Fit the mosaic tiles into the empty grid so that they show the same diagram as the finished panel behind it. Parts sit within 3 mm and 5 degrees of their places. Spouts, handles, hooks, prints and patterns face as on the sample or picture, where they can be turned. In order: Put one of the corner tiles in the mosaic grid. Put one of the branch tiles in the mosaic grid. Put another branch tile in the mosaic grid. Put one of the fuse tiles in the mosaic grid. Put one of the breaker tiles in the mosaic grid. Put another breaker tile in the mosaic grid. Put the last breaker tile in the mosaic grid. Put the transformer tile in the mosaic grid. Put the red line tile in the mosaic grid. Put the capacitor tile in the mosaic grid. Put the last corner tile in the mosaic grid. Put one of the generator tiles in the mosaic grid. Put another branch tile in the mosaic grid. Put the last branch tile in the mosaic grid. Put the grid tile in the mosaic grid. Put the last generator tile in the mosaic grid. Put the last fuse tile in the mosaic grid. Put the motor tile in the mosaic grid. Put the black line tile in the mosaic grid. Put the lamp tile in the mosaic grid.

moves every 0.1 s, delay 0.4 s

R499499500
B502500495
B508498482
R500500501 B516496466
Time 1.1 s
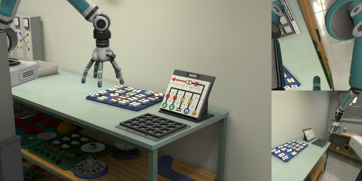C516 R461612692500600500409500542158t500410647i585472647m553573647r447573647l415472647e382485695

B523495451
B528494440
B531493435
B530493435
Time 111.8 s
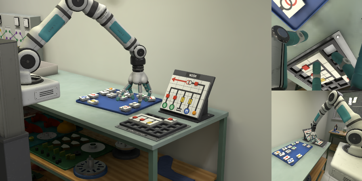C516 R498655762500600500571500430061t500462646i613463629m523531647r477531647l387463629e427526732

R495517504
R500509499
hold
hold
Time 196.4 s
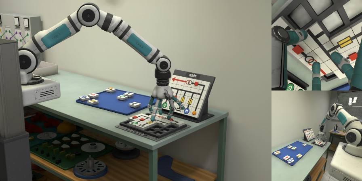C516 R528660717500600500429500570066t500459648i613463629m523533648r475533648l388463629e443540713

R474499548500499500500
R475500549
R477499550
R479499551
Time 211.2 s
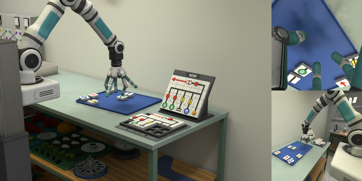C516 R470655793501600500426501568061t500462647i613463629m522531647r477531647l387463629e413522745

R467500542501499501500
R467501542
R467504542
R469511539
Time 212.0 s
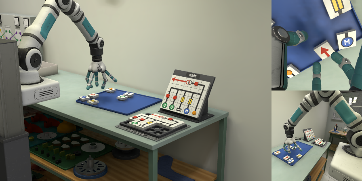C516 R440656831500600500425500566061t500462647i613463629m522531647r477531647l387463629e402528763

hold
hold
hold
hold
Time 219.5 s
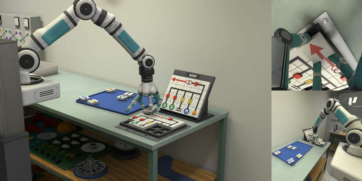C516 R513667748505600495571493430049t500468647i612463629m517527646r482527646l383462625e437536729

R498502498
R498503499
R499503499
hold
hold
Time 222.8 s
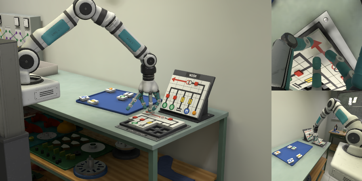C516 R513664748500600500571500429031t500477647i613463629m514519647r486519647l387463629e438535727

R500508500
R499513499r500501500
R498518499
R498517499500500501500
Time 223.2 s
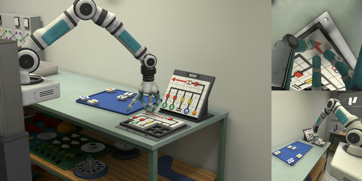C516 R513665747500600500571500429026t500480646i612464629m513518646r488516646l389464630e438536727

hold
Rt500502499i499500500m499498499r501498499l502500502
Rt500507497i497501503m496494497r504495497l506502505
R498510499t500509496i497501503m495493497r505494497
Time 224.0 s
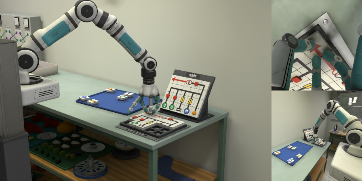C516 R514669747501600500571500430018t500483643i609465633m510514644r490514643l389464631e440539728

R484469532500498500500m507510501
R479483544500497500500l498500498
R477493550500497500500
R477497551500496500500
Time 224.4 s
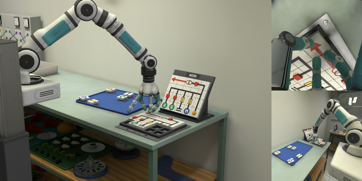C516 R513664749500600500571500430037t500473645i610464631m515521645r484521645l389464631e437536728

R477499550500496500500l497499497
R477499550500496500500
R478499550501496501500
R478500550501495501500l498499498
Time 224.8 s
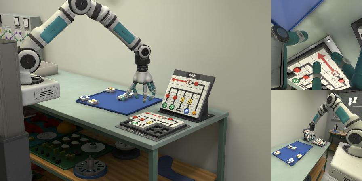C516 R505656766500600500574500432060t500462646i612463629m522531647r478531646l389464631e430530735

R478499550501495500500
R477499550501496500500
R477501550500496500500
R478504549500497500500
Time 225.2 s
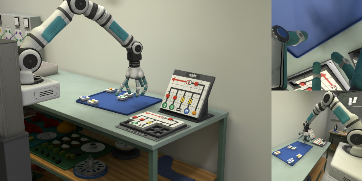C516 R495655789500600499578500437060t500462646i612463629m522531647r478531646l388464630e426531745

R480512545501498500500
R483519538501498500500
R490521522
R497518507
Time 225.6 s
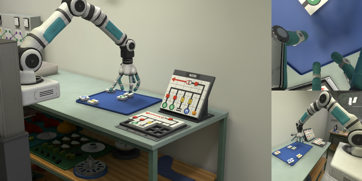C516 R485656811500600499582500442060t500462646i612463629m522531647r478531646l387463629e422535755

R500510499
hold
hold
hold
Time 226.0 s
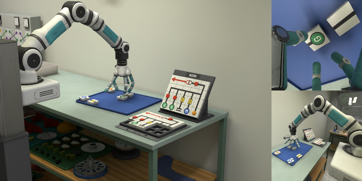C516 R478663827500600499583499445060t500462646i612463629m522531647r478531646l387463629e421543765

hold
hold
R501499498
hold
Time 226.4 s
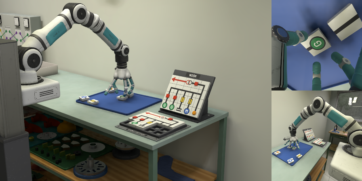C516 R478666828500600500583500445060t500462646i612463629m522531647r478531646l387463629e422545766

R501499498
R500499498
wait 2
R500504499
R499509499
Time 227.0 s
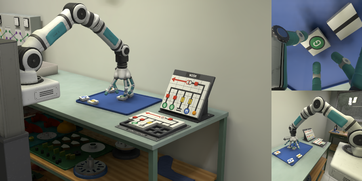C516 R478666827500600500583500445060t500462646i612463629m522531647r478531646l387463629e422545765

R499512498
R500510498
R500507498
R500504499
hold
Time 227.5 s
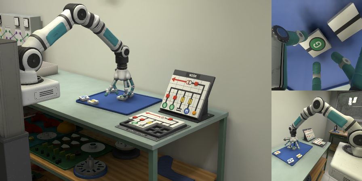C516 R478668827500600500583500445060t500462646i612463629m522531647r478531646l387463629e422546766

hold
hold
Rt500506500i499500500m497495500r503496500l496499496
hold
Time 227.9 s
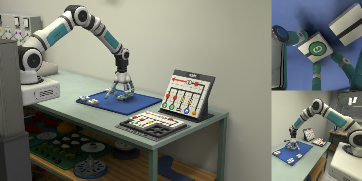C516 R478672827500600500583500445060t500462646i612463629m522531647r478531646l387463629e423548767

Rm497496500
Rr502498500
Rt500503500m498497500r503497500
Rt500505500m497496499r503495500
Rt500506500m496495499r503494500
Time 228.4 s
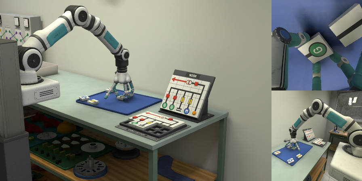C516 R478672827500600500583500445053t500466647i611463629m520528647r480528647l383462625e423548767

Rt500507499m496495498r503494499
Rt500507497m497494497r503493497
Rt500507496r502494496
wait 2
R500491499
R500481498500499500500
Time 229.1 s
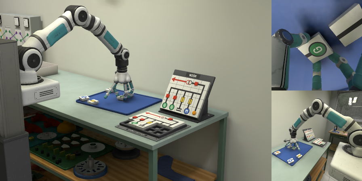C516 R478672827500600500583500445049t500467648i611463629m518527647r481526647l383462625e423548767

R500468492500497500500
R501460484500493500500
R502463470500484500500
R503474458500476500500
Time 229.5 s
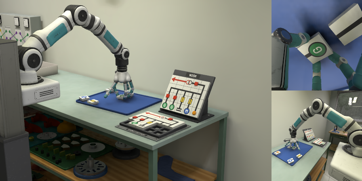C516 R478670827500600500583500445049t500466647i611463629m518526646r481526646l383462625e423547767

R503485454500470499500
R503493456499467499500
R502498459498466500500
R503499462498466500500
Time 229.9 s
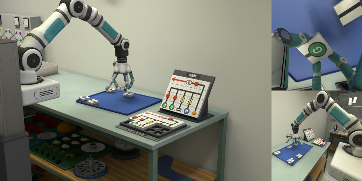C516 R479655818500600500592500461049t500466647i611463629m518526646r481526646l383462625e419536760

R503499462499466499500
R502499462499466499500
R502499462498466499500
R502499462498466499500
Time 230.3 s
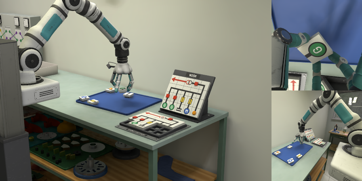C516 R480653800501600500600499509049t500466647i611463629m518526646r481526646l383462625e418527749

R502499462498466500500
R502499462498466500500
R502499463498466500500
R502499463498466499500
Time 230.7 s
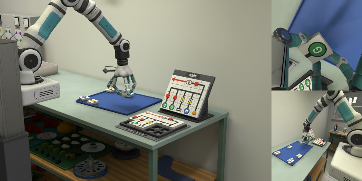C516 R481653784503600499582498557049t500466647i611463629m518526646r481526646l383462625e417522742

R502500462498466499500
R502499462498466500500
R502499463497466500500
R502499463497466499500
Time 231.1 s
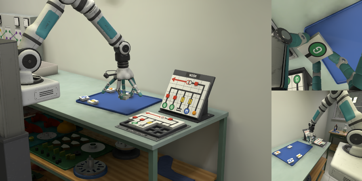C516 R482652767504600499543499590049t500466647i611463629m518526646r481526646l383462625e416519735

R502500462497466500500
R502500460497466500500
R502504456498466500500
R502509454498468500500
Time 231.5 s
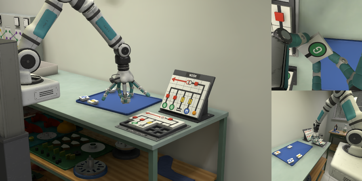C516 R484652751506600498493502600049t500466647i611463629m518526646r481526646l383462625e415516728

R502521459498476499500
R502529468498484499500
R501527482498491500500
R500520495
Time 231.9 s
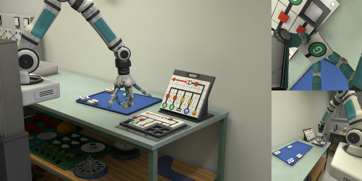C516 R485654733506600499445505584049t500466647i611463629m518526646r481526646l383462625e415515720

R499510500
hold
hold
hold
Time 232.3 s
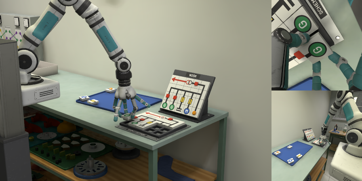C516 R486665722507600498429506570049t500466647i611463629m518526646r481526646l383462625e422519716

hold
R499499500
R498499501
hold
hold
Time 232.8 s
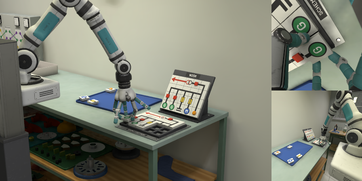C516 R486667722507600497429507570049t500466647i611463629m518526646r481526646l383462625e424521716

hold
R499500499499500500500
R500502499497500500500
R500504500
R499505500
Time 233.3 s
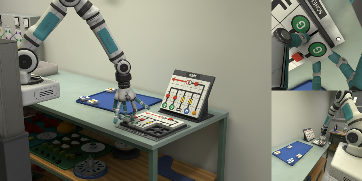C516 R486667722507600497429507570049t500466647i611463629m518526646r481526646l383462625e424520717

hold
R499501499
Rt500502500m502500501r500500501
R499500500
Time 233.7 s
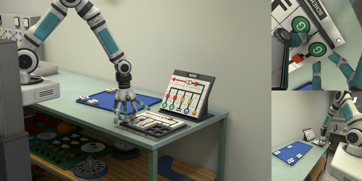C516 R486668722507600495429509570049t500466647i611463629m518526646r481526646l383462625e425521717

Rr500500501
Rt500501500m500499500r500499500
Rt500500499m499499499r500499499
Rt500499500m500500499
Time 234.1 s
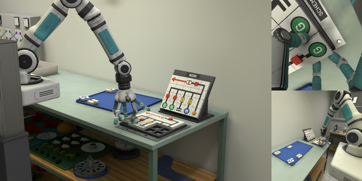C516 R486669722507600495429509570050t500467647i611463629m519527646r481527646l383462625e425522718

Rt500499500r499500499
Rt500498500m501501499
Rt500496500m502502500r498502500
Rt500493500m504505500r496505500l501500501
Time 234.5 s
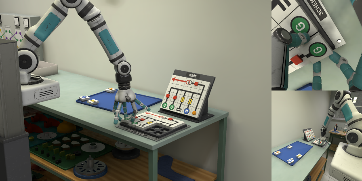C516 R486669722507600494429509570052t500466647i611463629m519528647r481528647l383462625e425522718

Rt500492500i501500500m504504500r497504500l503501503
Rt500494500i500500501
Rt500496500i500500501r499501500l503501503
Rt500501500i500501500
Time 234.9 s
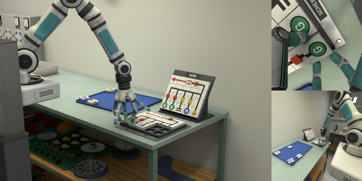C516 R486669722507600495429509570056t500464646i611463629m520529646r479529647l383462625e425522718

Rt500503500
Ri500501500
Ri502499498
R499498500m500499500r501499500
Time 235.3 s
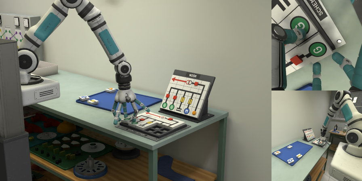C516 R486669722507600495429509570067t500456646i613463629m524533646r477532647l386463628e426522718

R498488500t500504500m498496500r503496500
R498479500501500501500t500507500m495494500r505493500
R500484498503500504500t500510500m494492500r506491500
R504494497505501507500t500511500m493491500r507491500
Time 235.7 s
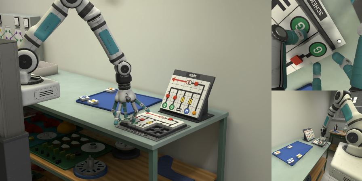C516 R486669722507600495429509570065t500459646i610465632m524533646r477533647l387464629e426522718

R504500497504501505500t500511500m493491500r506491500
R501501499t500504500m497496500r503496500
R499501500t500504500m497496500r502496500
R499501500t500503499m498497499r502497499l501500501
